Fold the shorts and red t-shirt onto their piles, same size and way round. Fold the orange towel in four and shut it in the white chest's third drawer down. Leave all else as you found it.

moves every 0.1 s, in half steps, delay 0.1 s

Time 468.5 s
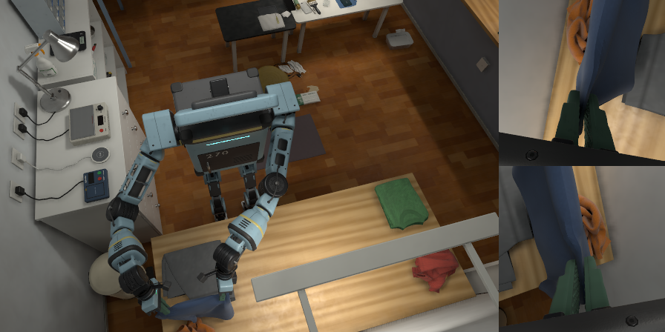C564 R426842264537584460522450416008e377820353 L475842276487583446478550584008e523799371

hold
hold
hold
hold
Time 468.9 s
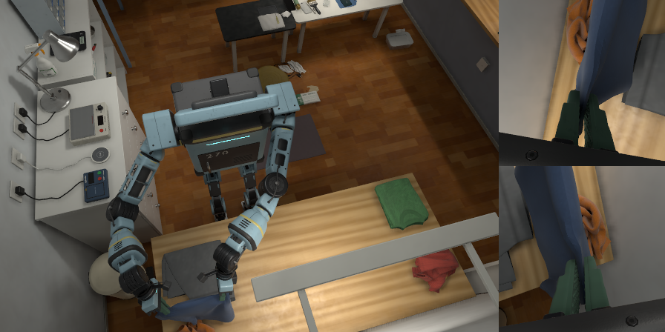C564 R426842264537584460522450416008e377820353 L475842276487583446478550584008e523799371

hold
hold
hold
hold
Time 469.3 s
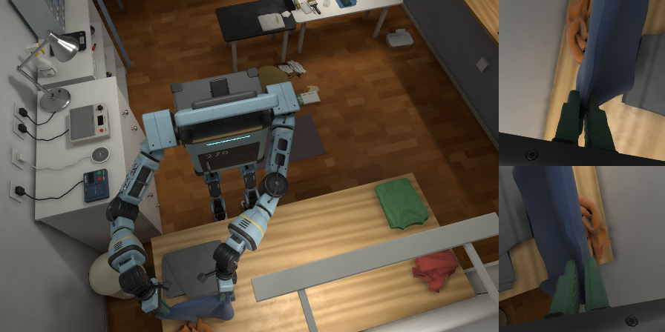C564 R426842264537584460522450416008e377820353 L475842276487583446478550584008e523799371

hold
hold
L500500502
R498504508 L498504508
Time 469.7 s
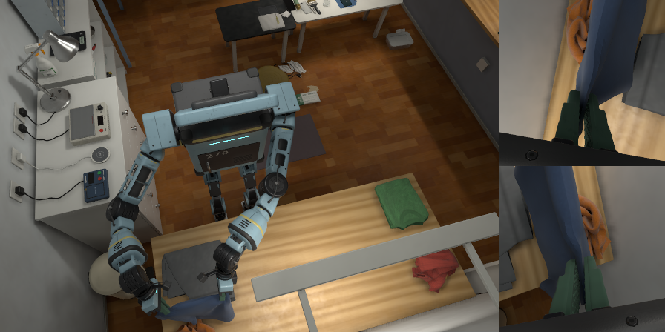C564 R426842264537584460522450416008e377820353 L475842276487583446478550584008e523799371

R496508516 L496508516
R497512522 L495510521
R496512524 L492512523
R496514526 L492514525
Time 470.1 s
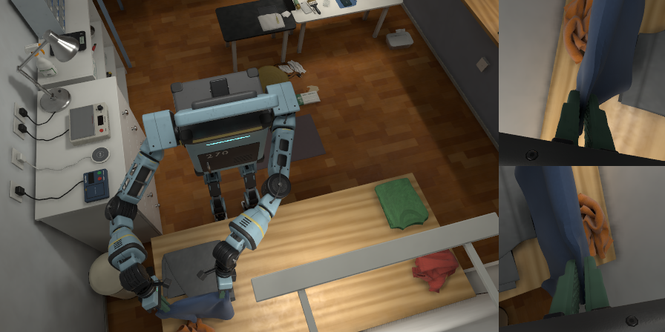C564 R426843267537584460522450416008e374822355 L475843279487583446478550584008e527801371

R496516526 L491516527
R495518528 L493516529
R495518530 L490518531e522508502
R494520532498502500500 L492520531
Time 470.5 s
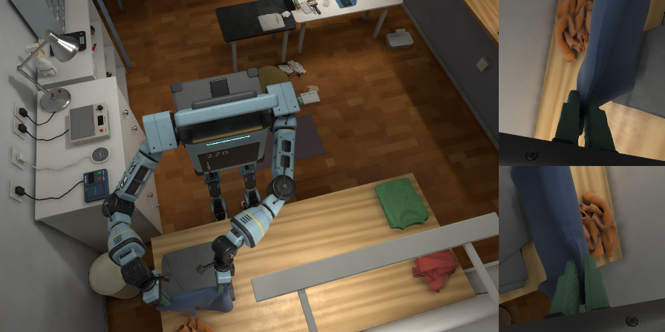C564 R425847272537584460522450416008e370825359 L473847285487583446478550584008e532805371

R493522529 L491522529498500500500
R493526529496500499500 L493526529496500499500
R493526529 L493526529
R492528531494500499500 L492528531496500499500
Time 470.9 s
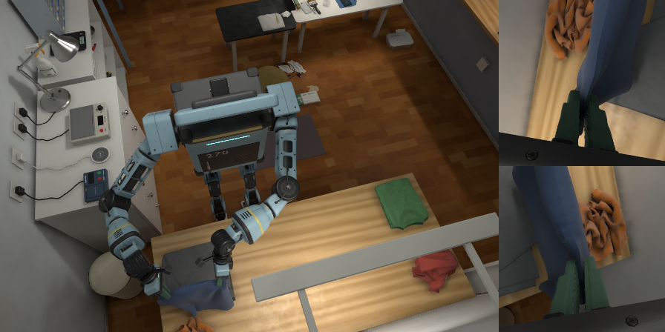C564 R423852279537583458521449417008e364827365 L471852291488583445478552583008e537808372

R492530531494500499500 L492530531494500499500
R493530529494500499500 L492530531494500499500
R493532529495500497500 L492532531494500499500
R492534531495500497500 L493534529494500499500
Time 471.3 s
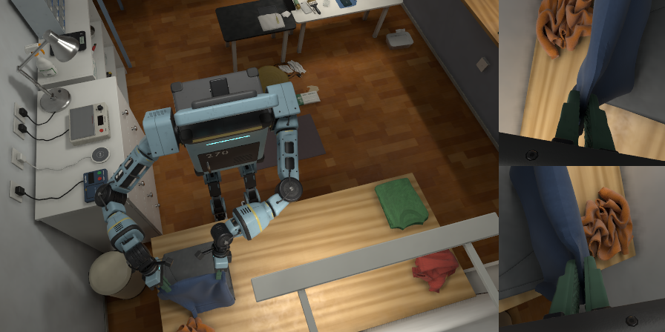C564 R422858285538581455521445419008e358829372 L469858298488581443479554581008e540812373

R492536531494500499500 L490536531494500499500
R492536531494500499500 L490536531494500499500
R490536531494500499500 L492536531494500499500
R492536531494500499500 L492534531494500499500
